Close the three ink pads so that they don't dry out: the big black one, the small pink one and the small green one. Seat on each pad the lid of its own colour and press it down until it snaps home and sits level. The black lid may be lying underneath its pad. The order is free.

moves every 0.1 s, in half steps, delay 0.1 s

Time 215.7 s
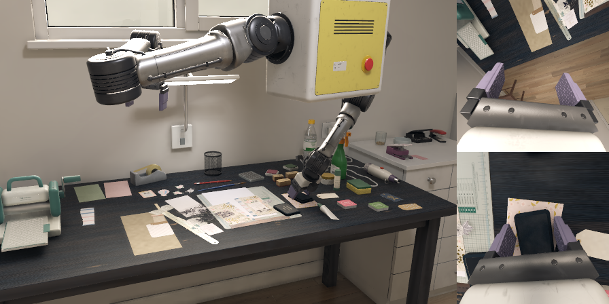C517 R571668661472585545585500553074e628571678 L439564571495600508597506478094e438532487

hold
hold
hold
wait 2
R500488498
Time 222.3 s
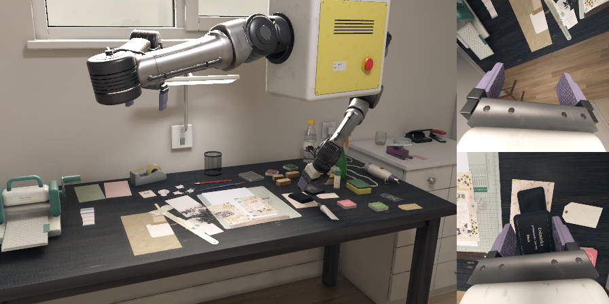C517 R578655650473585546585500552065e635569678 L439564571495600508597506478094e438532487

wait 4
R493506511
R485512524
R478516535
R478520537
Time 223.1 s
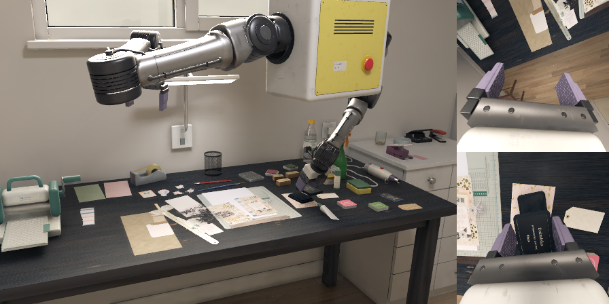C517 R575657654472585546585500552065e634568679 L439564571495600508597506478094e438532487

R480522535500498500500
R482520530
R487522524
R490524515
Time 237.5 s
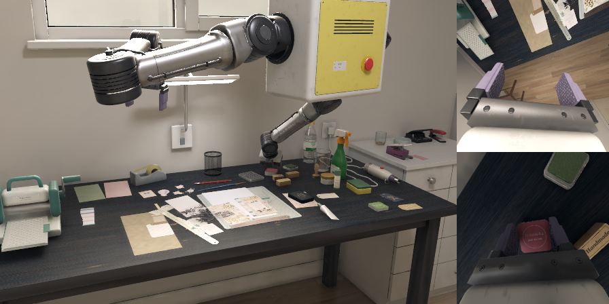C517 R552667736517583553595500470055e595574677 L439564571495600508597506478094e438532487

R502502498500502500523
hold
R502502498500500500500
hold
hold
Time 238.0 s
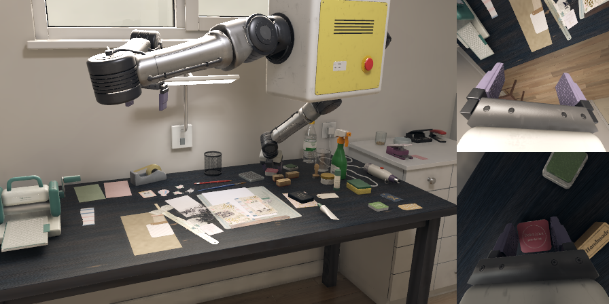C517 R553667736517583553595500469063e595574677 L439564571495600508597506478094e438532487

R498500502
hold
hold
hold
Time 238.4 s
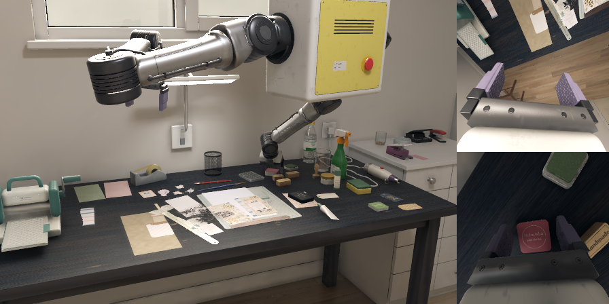C517 R553667736517583553595500469078e594574676 L439564571495600508597506478094e438532487

R502484498
R505466493500502500500
R513444490500508500500
R520428481500514500500e561458537
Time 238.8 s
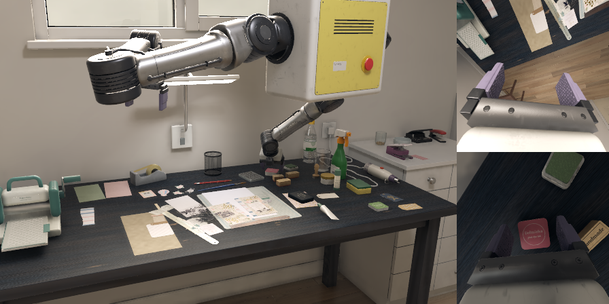C517 R553663735518583553595500469078e598572679 L439564571495600508597506478094e438532487

R532422466500516500500
R544426450500518498500
R557442437500520498500
R564458428500520500500
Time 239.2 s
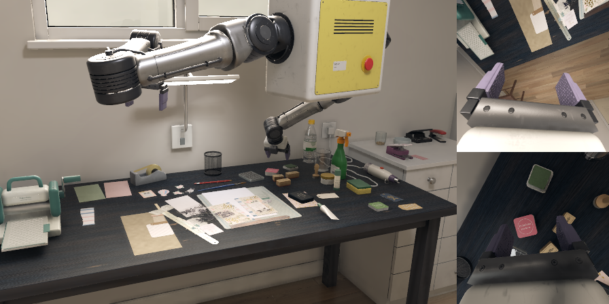C517 R561645726525583551590500456078e618562686 L439564571495600508597506478094e438532487

R567476421498518500500
R571488419498518498500
R571498417500520498500
R571502417500520500500e553498486
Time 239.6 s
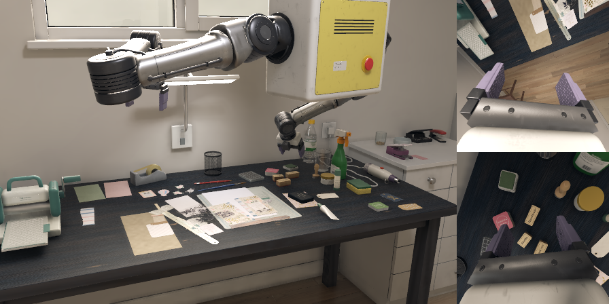C517 R575640709531583547583500444078e633561684 L439564571495600508597506478094e438532487

R571502417500520500500
R573502419500520498500
R573504419498518498500
R571502419498518500500
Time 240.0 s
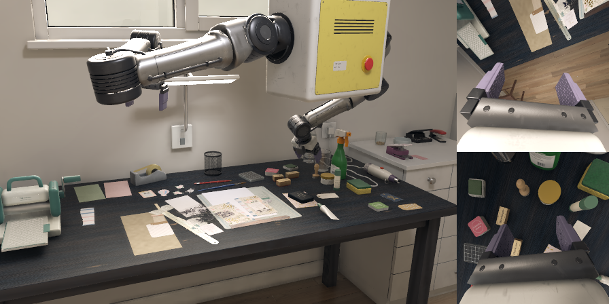C517 R591640691538583542574500433078e645560680 L439564571495600508597506478094e438532487

R569500419500520500500
R569500417500520498500
R569504417500518498500
R571506419500518500500e538496479
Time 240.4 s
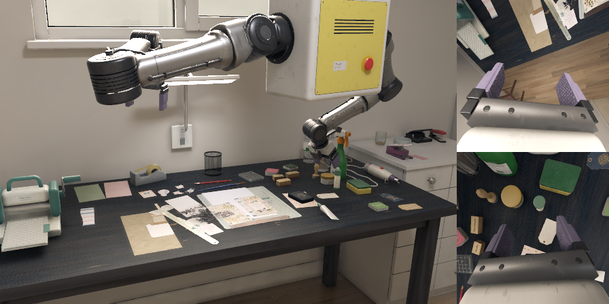C517 R604640675543583537565500424078e652560676 L439564571495600508597506478094e438532487

R569510421500518500500
R567514421500518500500 L500500500
R567520419500518498500
R567528419498520498500
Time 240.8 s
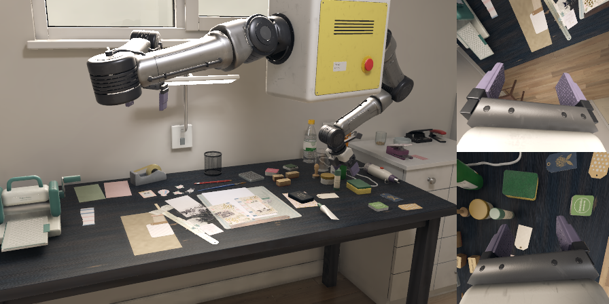C517 R619642658547583531554501416078e661560670 L439564571495600508597506478094e438533487

R562534428500518500500
R555536435500516500500
R544536446500514500500
R533532458500510500500
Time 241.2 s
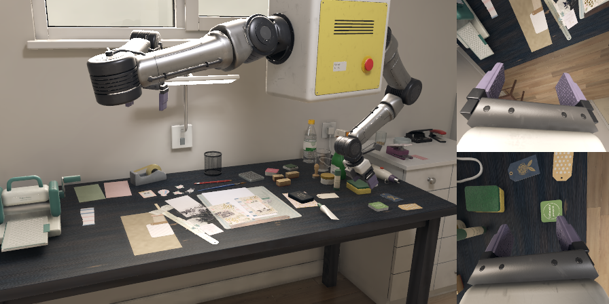C517 R633649642552582524542500409078e666563664 L439564571495600508597506478094e438533487

R525524471500508500500
R516516482498506500500
R507508493
hold
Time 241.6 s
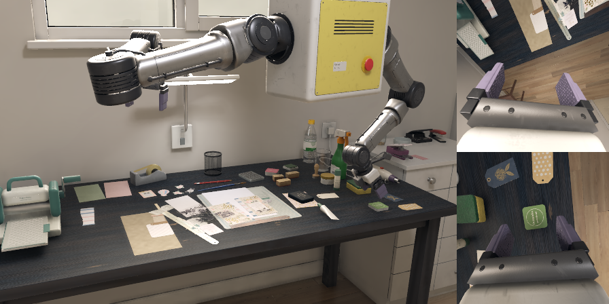C517 R639655635553582520536500407078e667565660 L439564571495600508597506478094e438533487

hold
R506506501
R515516504
R523528509
